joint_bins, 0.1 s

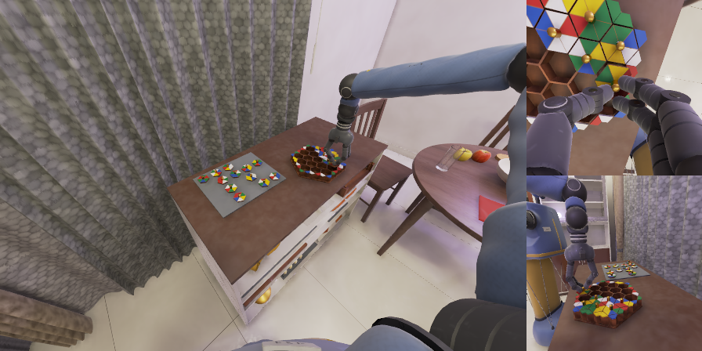R joints 116 49 -132 89 -71 16 -92, 807 -506 91, -3 -3 -100, -78 -62 4, 1, tips 0 -12 176, 15 14 178, -15 8 176. Torso joints 661. Base. Head -10 42. Camera 139 -22 663, 73 -13 -67, -17 -98 0

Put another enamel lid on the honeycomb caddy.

125 130 130 129 130 125 129 0 128 128 128 128 128 128 128 128 128 127 128 128 128 128 128
